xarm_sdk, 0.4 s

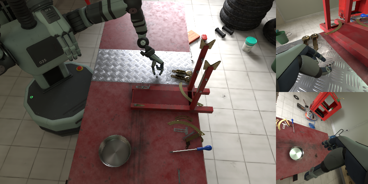R 447 12 535, 0 0 -100, 100 0 0, 81, tips 13 -10 103, 18 89 104, 3 90 105, -11 90 102. L 429 463 21, 42 -45 -79, -72 -70 1, 10, tips 13 -23 105, 13 -55 105, 5 -37 62, -9 -34 56. Camera 919 -132 945, -42 37 -83, 67 74 0
right.set_servo_cartesian([447.3, 11.5, 534.9, -179.9, 0.1, 90.0])
right.set_gripper_position(850)
right.move_thumb(12.5, -10.3, 103.3)
right.move_index(17.8, 89.0, 104.3)
right.move_middle(3.3, 89.6, 105.3)
right.move_ring(-10.6, 89.9, 102.2)
left.set_servo_cartesian([429.3, 463.4, 21.2, 179.2, -37.8, -45.2])
left.set_gripper_position(106)
left.move_thumb(12.7, -23.4, 104.7)
left.move_index(12.9, -55.4, 105.3)
left.move_middle(5.2, -36.6, 62.2)
left.move_ring(-8.5, -33.8, 55.6)

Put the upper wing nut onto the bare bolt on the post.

right.set_servo_cartesian([447.3, 11.4, 535.0, -179.9, 0.1, 90.0])
left.set_servo_cartesian([428.7, 463.9, 11.7, 179.2, -37.8, -45.2])
left.set_gripper_position(102)
left.move_thumb(12.9, -23.4, 104.9)
left.move_index(12.3, -55.9, 105.8)
left.move_middle(4.6, -36.5, 62.3)
left.move_ring(-7.9, -33.9, 55.7)
